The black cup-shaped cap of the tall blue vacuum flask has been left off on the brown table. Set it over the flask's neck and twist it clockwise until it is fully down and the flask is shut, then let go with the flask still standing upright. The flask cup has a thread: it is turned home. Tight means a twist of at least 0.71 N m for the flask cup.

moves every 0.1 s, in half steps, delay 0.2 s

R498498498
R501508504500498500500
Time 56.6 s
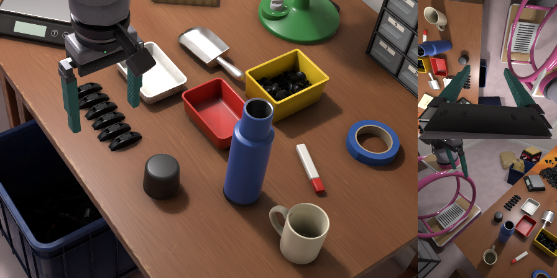C550 R483682409500600500418500443080e401572385

R506524515500496500500
R511544530500494500500
R517560543500490500500
R523574556500490500500
R529584569500490500500
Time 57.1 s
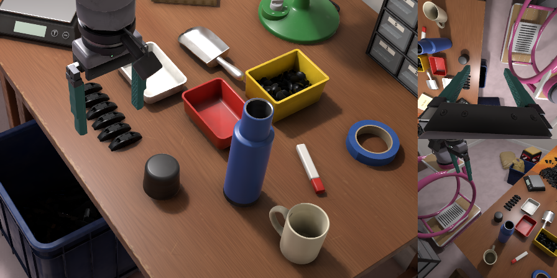C550 R485689414500600500420500440080e405573388

R530588578502490498500
R534588580502488498500
R534586580502488498500
R534588582500490498500
R532590580500490498500
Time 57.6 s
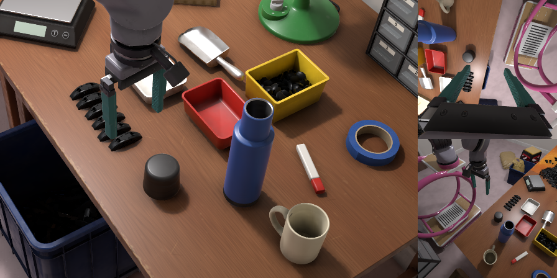C550 R493711433500600500426499432080e426581400

R531594576502488498500
R530598568502488498500
R525604559500490498500
R519602546500490498500
R513594532502490500500
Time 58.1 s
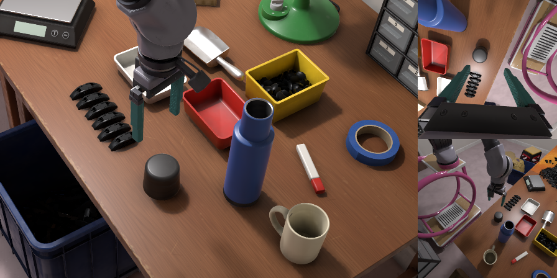C550 R501736452500600500433499426080e444598416

R509580518502490498500
R505566509502492498500
R501546504500494498500
R502532500
R500518500
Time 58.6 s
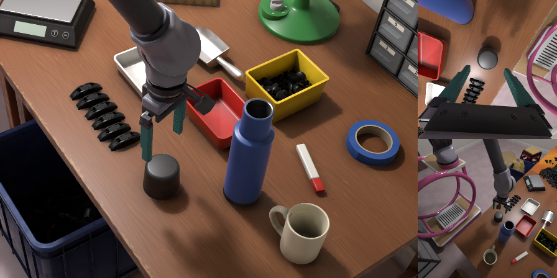C550 R504758459500600500439500420080e456615426

R501510496
hold
hold
hold
hold
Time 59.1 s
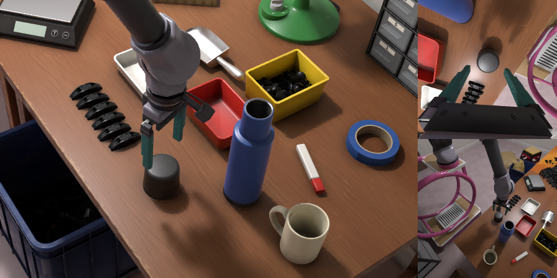C550 R504762459500600500440500420080e458619428

hold
R498496498
hold
R498496498
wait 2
R501512496
R501526494
R501544492
R501552494
R501558496
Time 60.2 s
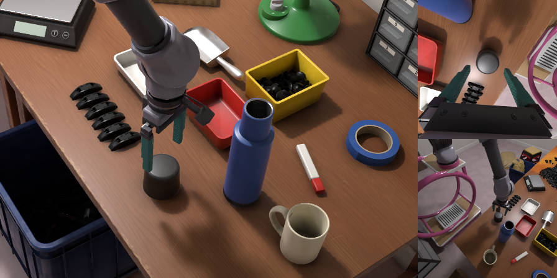C550 R504765459500600500440500420080e459620428

R498556498
R498548500
R498536500
R500522498
R500512498
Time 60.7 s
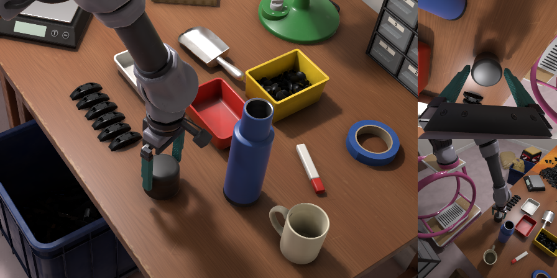C550 R504779458500600499440500420080e465631431

R498506498
hold
hold
R500498498502500500460
R500498498502500500460
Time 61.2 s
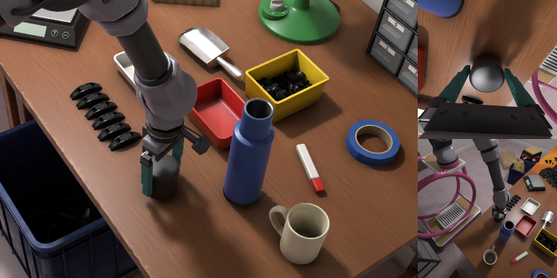C550 R504783458500600500440500420080e466634431

R500498498500500500460
hold
R498496500500500500490
R498496498500500500490
R498496498500500500490
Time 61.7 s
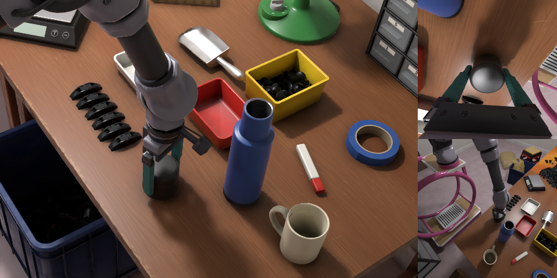C550 R504783458500600500440500420073e466634431

hold
hold
hold
R500498498
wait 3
R498478500
R498458500
R500432498500496500500
R502414498500490500500
R506394499500486500500
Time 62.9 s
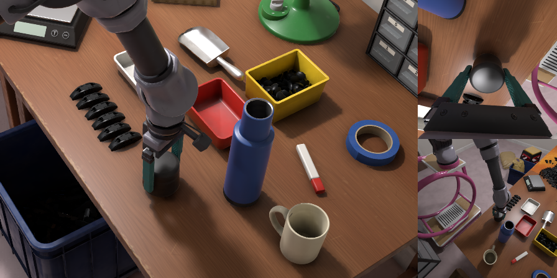C550 R504779458500600500440500420073e465631430

R509386497500482500500
R517380497500482500500
R523380496500482502500
R533384497500480502500
R543390495500480500500
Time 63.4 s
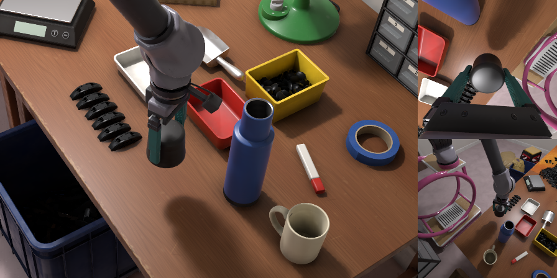C550 R506754458501600500450501413073e457613422

R555394497500482500500
R566400494500482500500
R576410494500480500500
R584422491500480500500
R586442491500482500500
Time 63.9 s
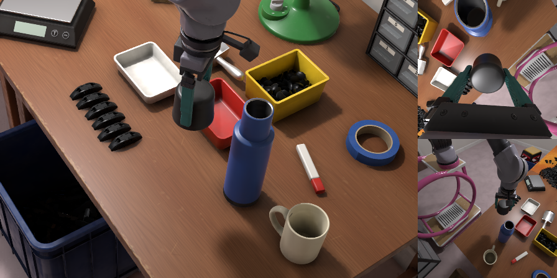C550 R518726458500600500466500406073e454604413

R582462493500482500500
R570484495500484500500
R556498495500488500500
R537508496
R523512498
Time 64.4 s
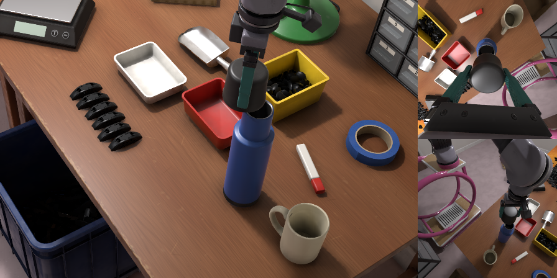C550 R539713456500600500482500402073e462612411

R511510498
R502506498
hold
hold
R498498498
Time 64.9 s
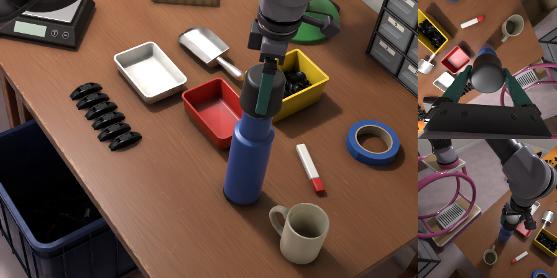C550 R545716456500600500484499401073e466618412

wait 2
R500504500
R500510500
R498516500
R498516498
R498514498
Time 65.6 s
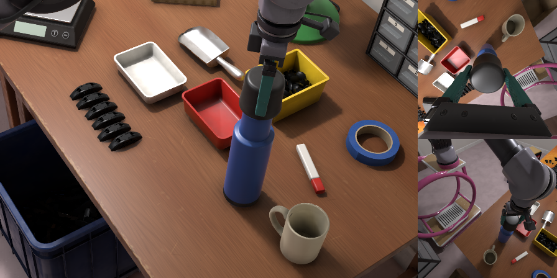C550 R545717456500600499484499401073e466619412

R498512498
R498506498
hold
hold
R498508500
